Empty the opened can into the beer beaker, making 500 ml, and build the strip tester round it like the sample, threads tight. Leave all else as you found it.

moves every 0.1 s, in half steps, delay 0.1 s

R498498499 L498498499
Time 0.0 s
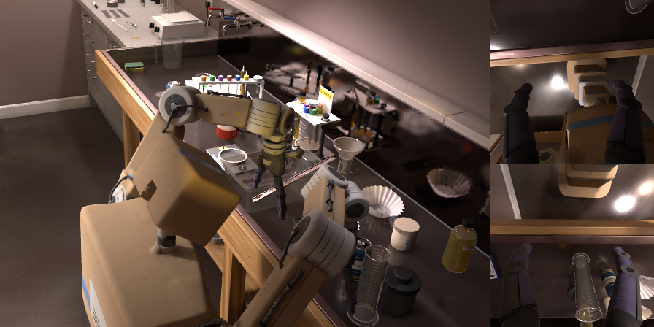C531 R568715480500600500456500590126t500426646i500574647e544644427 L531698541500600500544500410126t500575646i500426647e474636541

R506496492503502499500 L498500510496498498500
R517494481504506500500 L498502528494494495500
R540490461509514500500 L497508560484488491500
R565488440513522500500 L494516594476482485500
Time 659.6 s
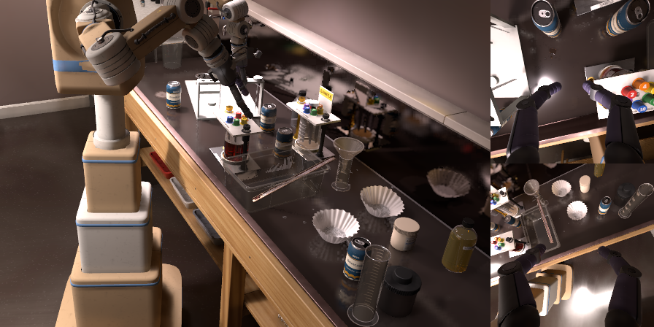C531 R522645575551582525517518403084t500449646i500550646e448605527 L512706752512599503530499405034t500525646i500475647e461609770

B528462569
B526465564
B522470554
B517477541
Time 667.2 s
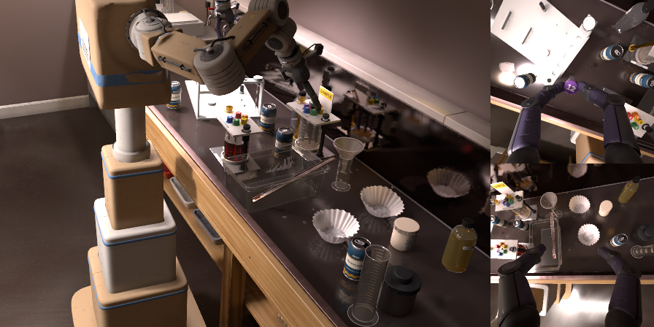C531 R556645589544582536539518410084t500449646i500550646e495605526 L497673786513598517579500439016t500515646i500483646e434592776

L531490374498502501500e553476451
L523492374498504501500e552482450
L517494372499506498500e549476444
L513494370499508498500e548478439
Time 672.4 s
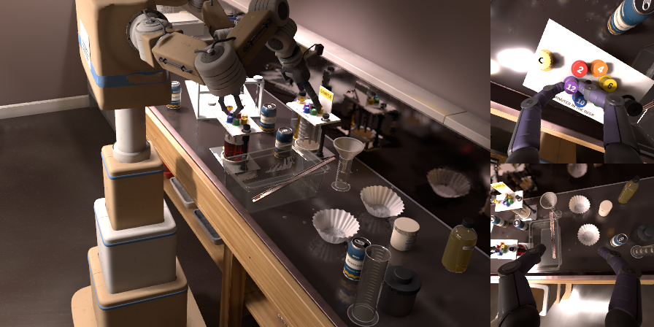C531 R557645589544582536539519410084t500449646i500550646e495605526 L504718710512598517581500441016t500515646i500483646e470615732

hold
L496500501
hold
hold
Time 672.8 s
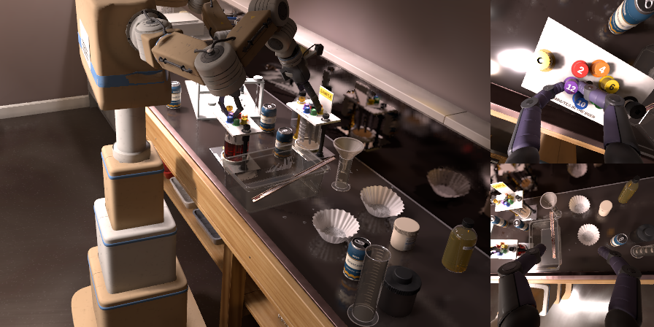C531 R556645589544582536539519410084t500449646i500550646e495605526 L504719710512598517581500441016t500515646i500483646e470617732

hold
Lt500491497i500513496
Lt500499500i500501500
Lt500502500i500498500
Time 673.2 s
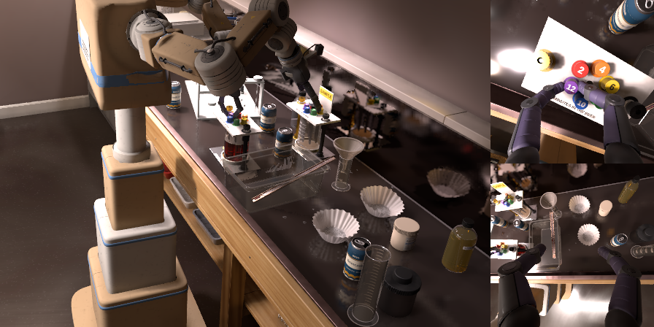C531 R557645589544582536539519410084t500449646i500550646e495605526 L504719710512598517581500441016t500515646i500482646e470617732

Lt500504500i500496500
Lt500508500i500494500
Lt500508500i500494500
Lt500505500i500498500
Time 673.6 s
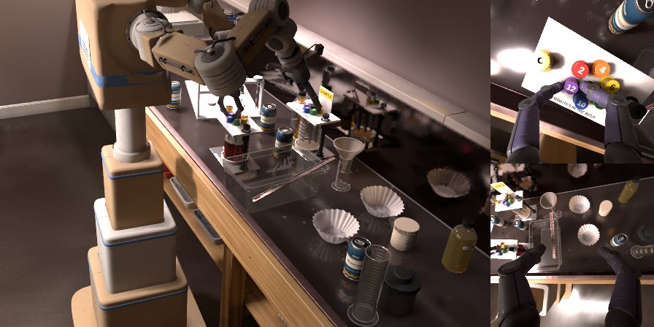C531 R557645589544582536539518410084t500449646i500550646e495605526 L504719710512598517581500441027t500521646i500478647e470617732

Lt500501500
L497490500
L497476500
L497468503
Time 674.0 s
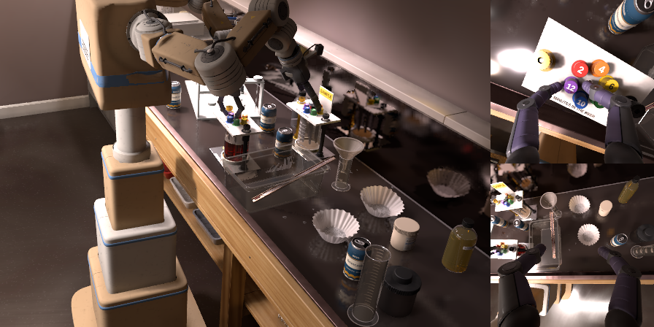C531 R557645589544582536539518410084t500449646i500550646e495605526 L504718710512598517581500441031t500524646i500476647e470616732

L497466503
L496472501
hold
hold
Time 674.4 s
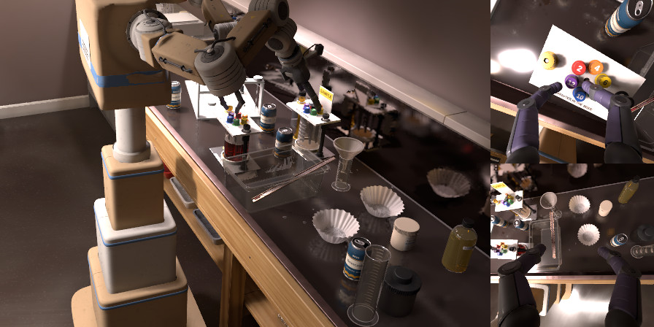C531 R556645589544582536539519410084t500449646i500550646e495605526 L504712710512598517581500441031t500524646i500476647e470612733

L498498501
hold
hold
L495482504493504501500
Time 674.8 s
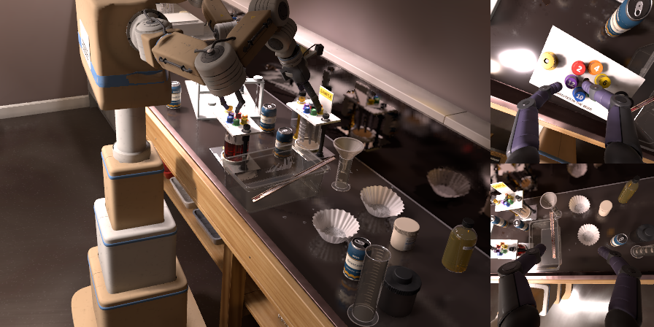C531 R557645589544582536539519410084t500449646i500550646e495605526 L505712710512598517581500441031t500524646i500476647e470612733

L495464512484508500500
L499446543476510496500
L501434577472508492500
L504434603477502488500
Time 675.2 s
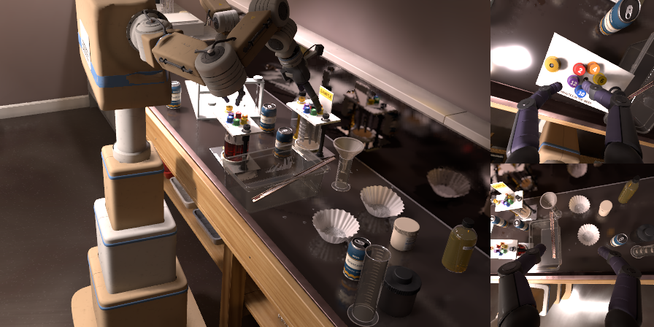C531 R557645589544582536539519410084t500449646i500550646e495605526 L505704716514599504577492437031t500524646i500476647e466607744

L504444616484494487500
L506452620490490485500
L504456621495488481500
L501458624498486478500e417486563
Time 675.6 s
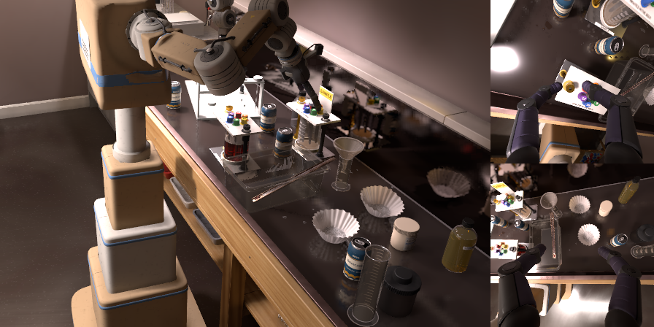C531 R556645589544582536539518410084t500449646i500550646e495605526 L507693740525597495578477442031t500524646i500476647e449600767

L498460626499484477500
L496464620502484477500
L495468613502486477500
L495476585503490482500
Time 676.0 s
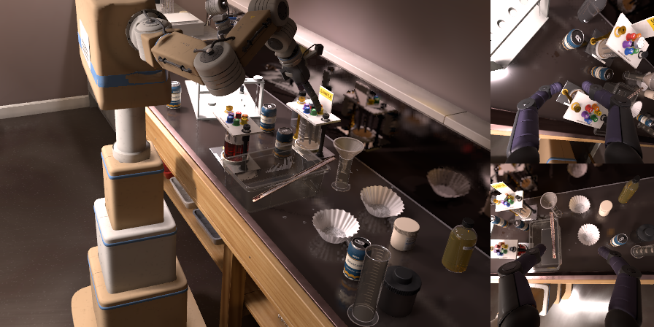C531 R556645589544582536539519410084t500449646i500550646e495606526 L507685766541591498579464451031t500524646i500476647e432599779

L495484551502492490500
L498490523502496496500
hold
hold
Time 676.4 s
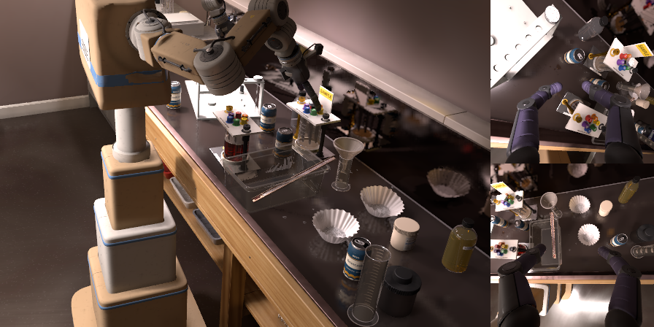C531 R556645589544582536539518410084t500449646i500550646e495606526 L507682776547588501578459453031t500524646i500476647e423600782

L496498498
hold
B498504496
B494510490
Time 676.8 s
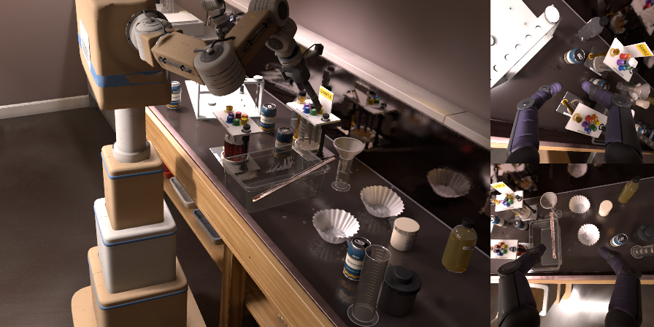C531 R556645589544582536539519410084t500449646i500550646e494606526 L507683775547588501578459453031t500524646i500476647e423600783

B490517483
B487524476
B484531469
B481536464
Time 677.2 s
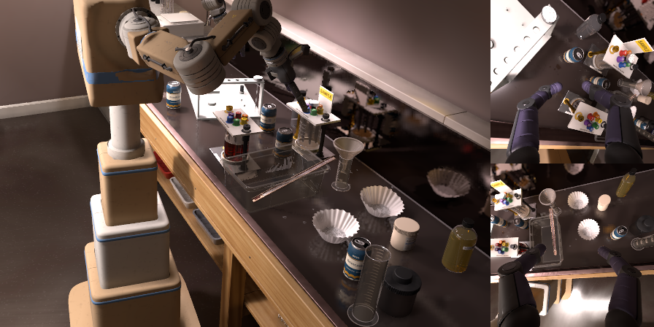C531 R545645587546582533534519408084t500449646i500550646e483605527 L507682776547588498576459449031t500524646i500476647e423600787

B478541459
B476546455
B474550450
B473552449
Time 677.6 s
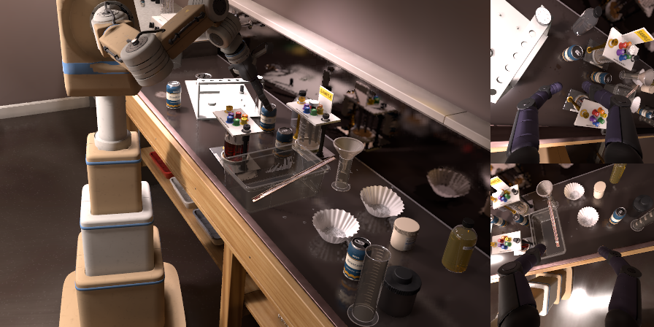C531 R522645585550582527522519404084t500449646i500550646e454606534 L507682778546588492569459440031t500524646i500476647e425600799

B472553448
B473552449
B473552448
B475549451
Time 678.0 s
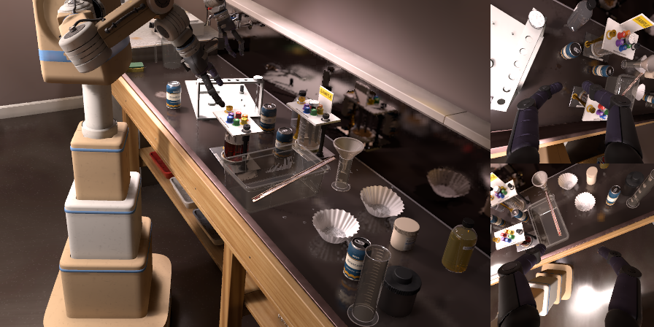C531 R492645588554582519507518402084t500449646i500550646e418606547 L507682780544588485559459430031t500524646i500476647e430600813

B476547454
B479541460
B480537463
B484530469
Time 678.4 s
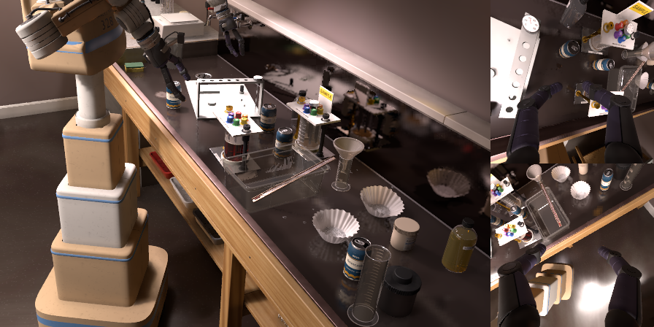C531 R468645594556582512494518402084t500449646i500550646e388606563 L508683783542588480549459423031t500524646i500476647e436600825

B487524476
B490518483
B494511490
hold
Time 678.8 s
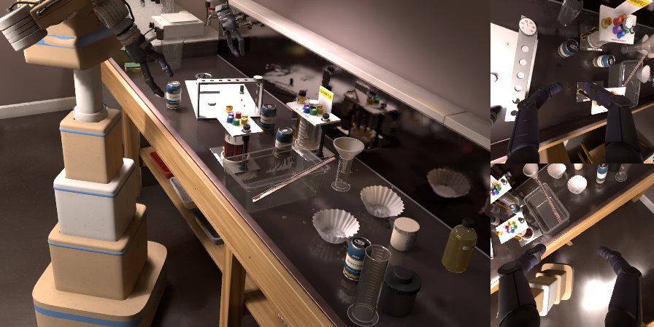C531 R456645598556582508488518402084t500449646i500550646e372606574 L509683784541588477544459420031t500524646i500476647e440600831

hold
hold
hold
hold
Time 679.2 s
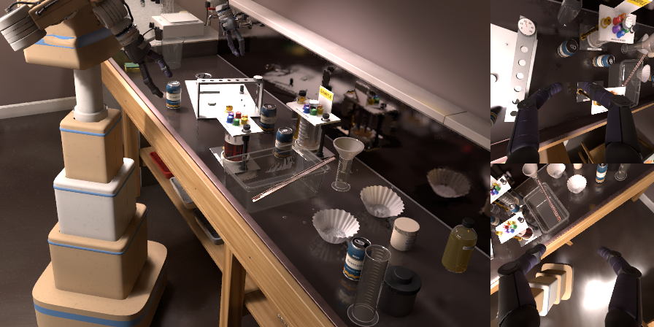C531 R456645597556582508488518403084t500449646i500550646e371606575 L509683783540588477543459420031t500524646i500476647e441600832

hold
hold
hold
hold
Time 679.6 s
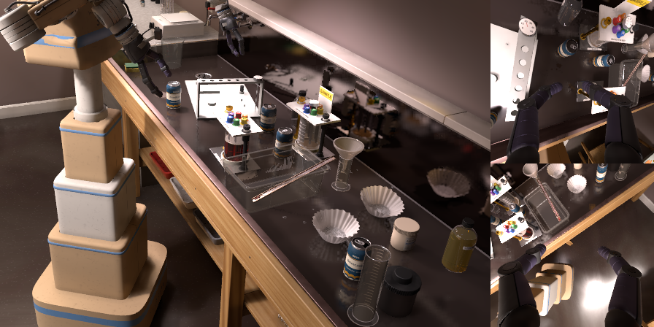C531 R456645598556582508488518402084t500449646i500550646e371606575 L509683783541588477544459420031t500524646i500476647e440600832

hold
hold
R497502501 L497502501e503514499
R497514501e504518499 L497516501e501538503
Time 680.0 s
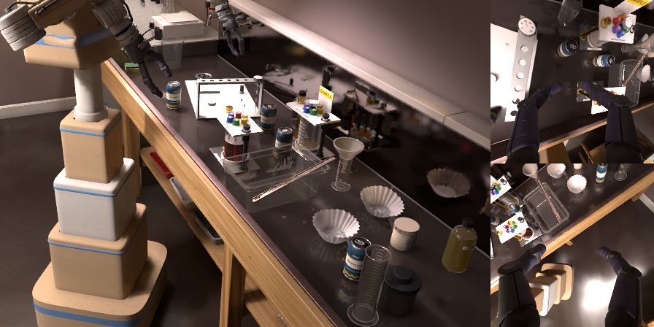C531 R456645598556582508488518403084t500449646i500550646e371606575 L509683783541588477543459420031t500524646i500476647e440600832

R497530503e504532499 L497532503e501558504
R497542503e502540501 L497544503e501566503
R497552501e500546500 L497550501e502572501
R497552501e502548501 L498550499e502570501
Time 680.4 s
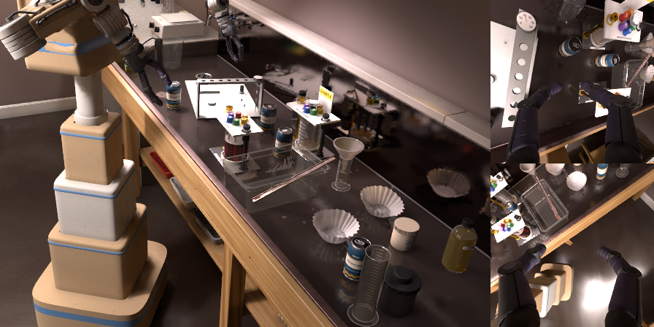C531 R456655598556582508488518403084t500449646i500550646e370614575 L509692783540588477543459420031t500524646i500476647e440614834

R497546501e504548499 L497546501e503566499
R497538501e506544500 L497538501e503558499
R497536501e506540500 L497536501e503552499
R497532501e506536500 L497532501e503546499
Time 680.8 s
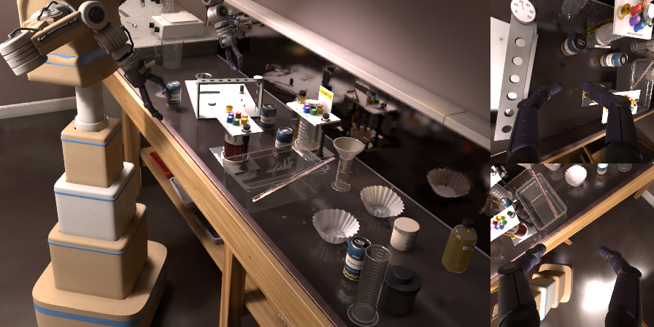C531 R456663598556582508488518403084t500449646i500550646e370622575 L509701783540588477544459420031t500524646i500476647e440624834

R497530501e504534501 L497532501e503544497
R497536501e504538501 L497536501e503552497
R497538501e506544500 L497538501e503560499
R497530501e508542501 L497530501e503560499
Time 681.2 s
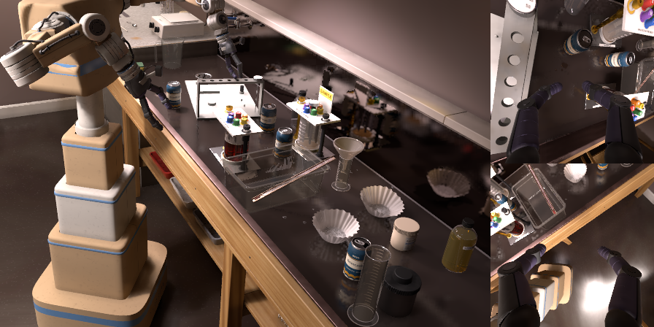C531 R456671598556582508488518402084t500449646i500550646e370629575 L509709783540589477544459420031t500524646i500476647e440634834

R497516501e508526501 L497516501e503542497
Le501522498
hold
hold
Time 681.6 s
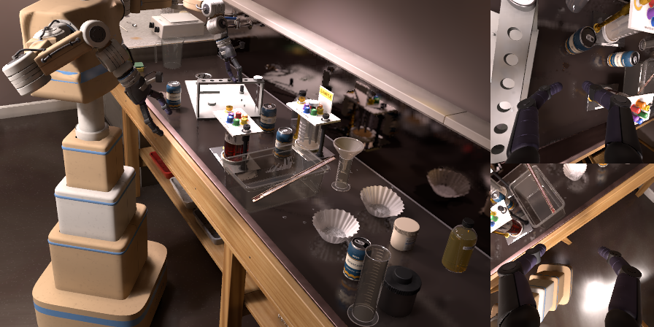C531 R456674598556582508488518403084t500449646i500550646e371635575 L509712783541588477543459420031t500524646i500476647e440643835

hold
hold
L503496514499498497500
L509492535500494494500
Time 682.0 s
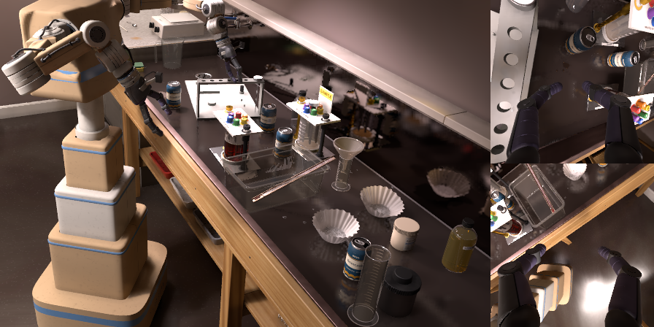C531 R456675598556582508488518403084t500449646i500550646e371635575 L509712783541588477543459420031t500524646i500476647e440643835

L517488566500490487500
R497496503 L523486591499486480500
L529486608500484477500
L533490614504484476500
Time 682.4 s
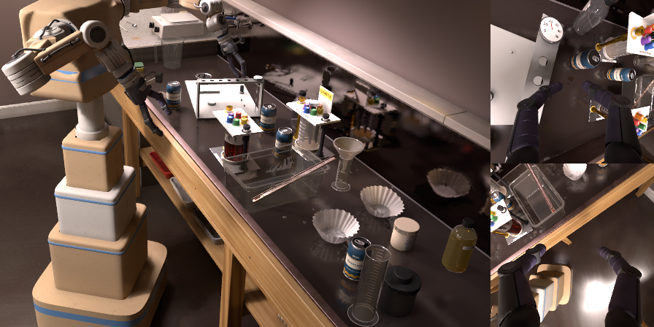C531 R456675598556582508488519403084t500449646i500550646e371635575 L514710799552583480545454424031t500524646i500476647e433644841

L533496616509484476500
L529506615513484477500
L522520616519486481500
L513534611524488485500
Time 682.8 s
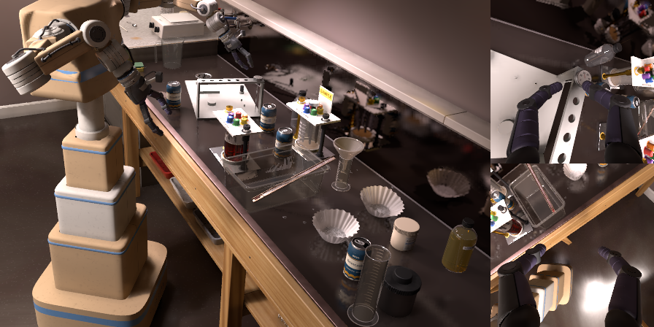C531 R456675598556582508488518402084t500449646i500550646e371635575 L521710824566575492546452426031t500524646i500476647e425645847

L503550605527490490500
L493564602532492494500
L486572593535496498500
L480578591540498502500
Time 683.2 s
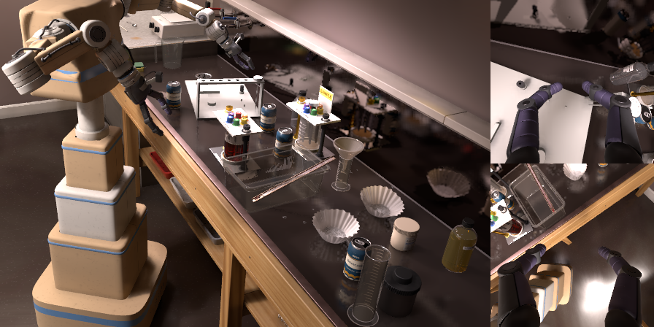C531 R456675598556582508488518402084t500449646i500550646e371635575 L522722846570571512549465420031t500524646i500476647e422649849

L473580586541500504500
L467580580542502507500
L470574566537502505500
L478562543526502503500e521536476
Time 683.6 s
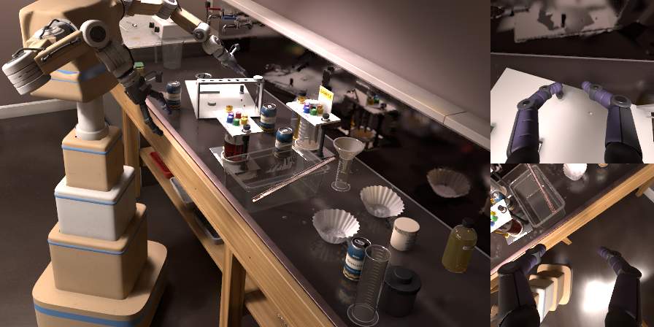C531 R456675598556582508488518402084t500449646i500550646e371635575 L517739865567567531549492413031t500524646i500476647e423656846

L486546521
L494526504504500499500
L496516499502500501500
L497508497
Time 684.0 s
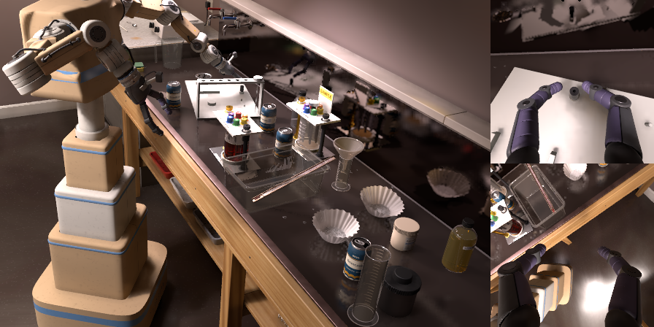C531 R456675598556582508488518402084t500449646i500550646e371635575 L515748870567564537548500412031t500524646i500476647e426662843

L499502497
hold
hold
hold
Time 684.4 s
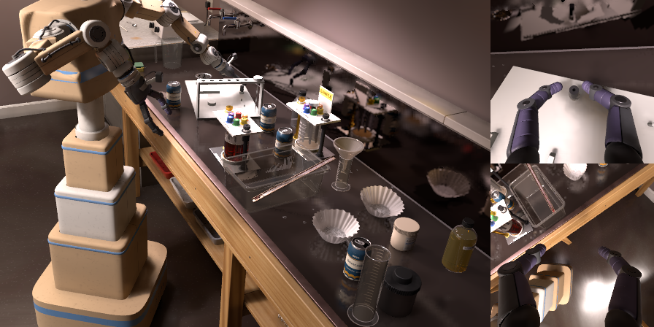C531 R456675598556582508488518402084t500449646i500550646e371635575 L515749870567564537548500412031t500524646i500476647e427663842

hold
hold
L497496497
L498496495
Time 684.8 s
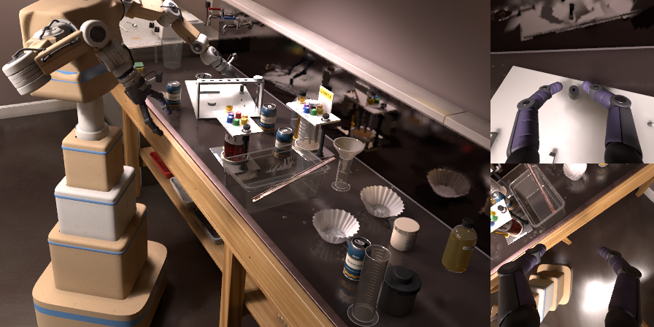C531 R456675598556582508488518402084t500449646i500550646e371635575 L515749870567565537548500412031t500524646i500476647e427663842

hold
hold
hold
L498498499
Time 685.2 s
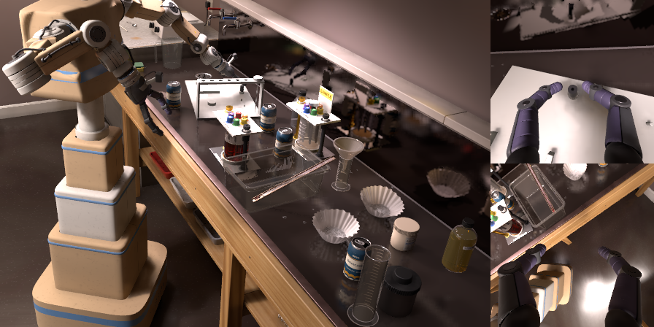C531 R456675598556582508488518402084t500449646i500550646e371635575 L515749869567565537548500412031t500524646i500476647e427663842

L498504499
L498512499
L499518497
L499520497
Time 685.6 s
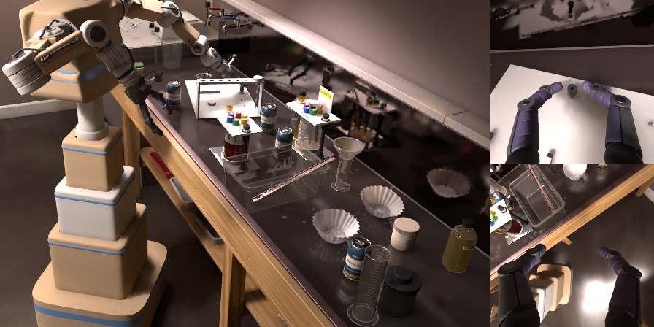C531 R456675598556582508488518402084t500449646i500550646e371635575 L515751869567565537548500412031t500524646i500476647e427664841

L498516499
L496510501
hold
L498498499
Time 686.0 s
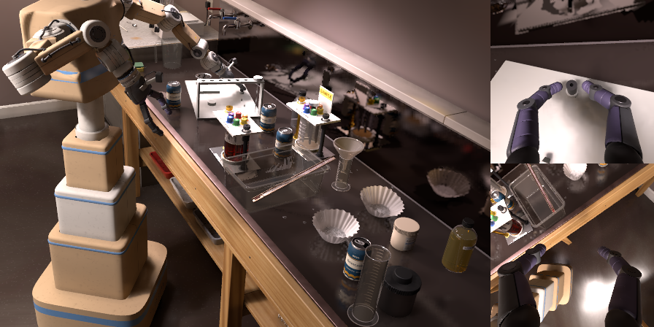C531 R456675598556582508488518402084t500449646i500550646e371635575 L515754869567565537548500412031t500524646i500476647e428668838

hold
hold
hold
Lt500495500i500505500
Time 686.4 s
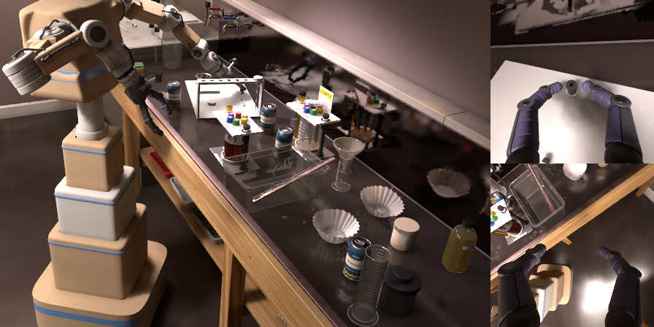C531 R456675598556582508488518402084t500449646i500550646e371635575 L515755869567565537548500412031t500524646i500476647e429668838

hold
Lt500495500i500505500
Lt500495500i500505500
Lt500495500i500505500
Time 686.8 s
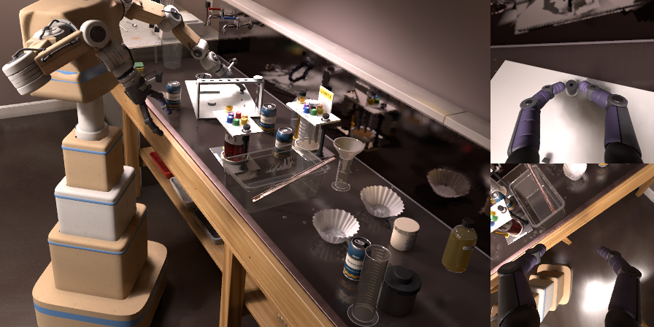C531 R456675598556582508488518402084t500449646i500550646e371635575 L515755869567565537548500412021t500519646i500481647e429668838

Lt500495500i500505500
Lt500495500i500505500
Lt500498499i500504499
Lt500494497i500510496
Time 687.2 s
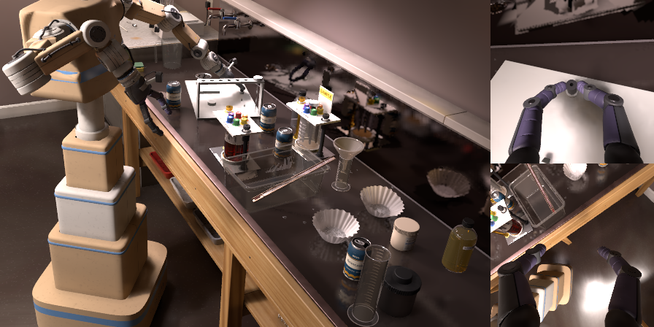C531 R456675598556582508488518402084t500449646i500550646e371635575 L515754869567564537548500412014t500514647i500484647e429668838

Lt500490495i500516493
Lt500489495i500516493
L498494499t500489496i500516493
L498478499
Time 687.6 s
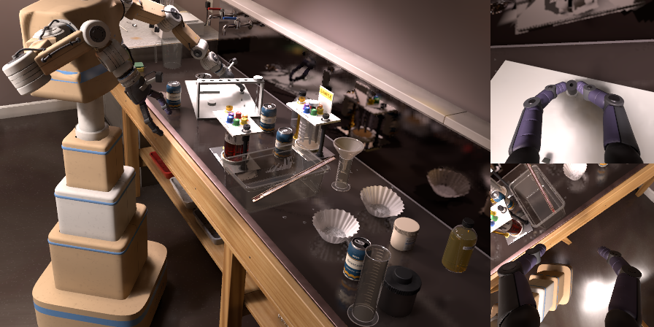C531 R456675598556582508488518402084t500449646i500550646e371635575 L515755869567565537548500412012t500513645i500485646e429668838

L498456499
L507432487501504498500
L523412466498512499500
L536398447498518499500
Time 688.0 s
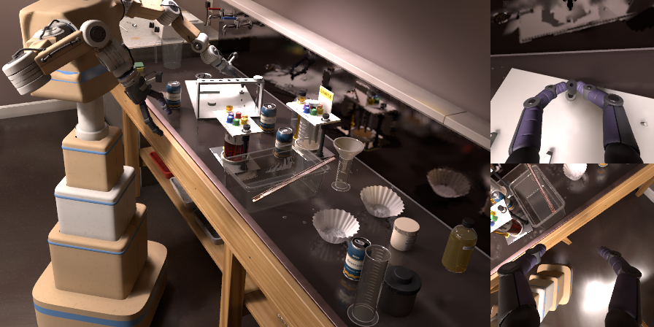C531 R456675598556582508488518402084t500449646i500550646e371635575 L517744867568564536546500411011t500513646i500485646e427662842

L539396438500522500500
L539394431500524500500
L532400429500524500500
L528402421501526498500
